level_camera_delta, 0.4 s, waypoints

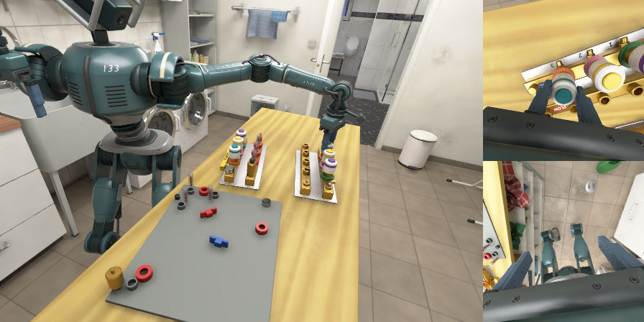R -512 231 551, 0 100 0, -100 0 5, 110. L 354 428 838, 1 100 0, -70 0 -71, 39. Base. Camera 1383, 3 52 85, 100 -6 0

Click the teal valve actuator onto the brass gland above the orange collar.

R503499500500500500500 L502503499500500501461 B500500500
